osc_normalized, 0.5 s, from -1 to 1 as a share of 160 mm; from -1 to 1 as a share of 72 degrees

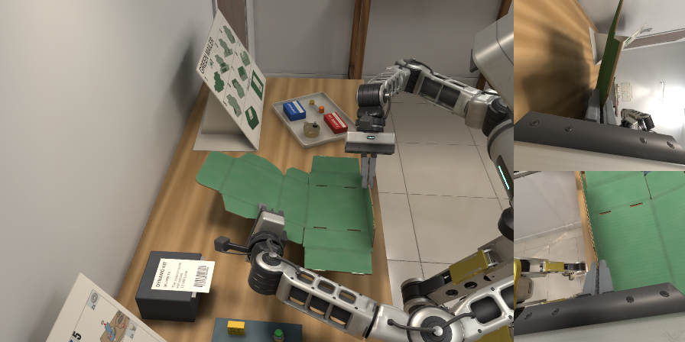R 385 -44 952, 1 69 -72, 100 -1 0, 3. L 622 78 965, 16 -96 -21, -34 -25 91, 2. Base. Camera 523 795 1688, 11 -76 -64, -99 -12 -3

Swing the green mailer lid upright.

[0.041, 0.028, -0.045, -0.044, 0.003, -0.003, 1.00, -0.096, -0.014, 0.144, 0.039, -0.313, -0.195, 1.00, 0.000, 0.000, 0.000]
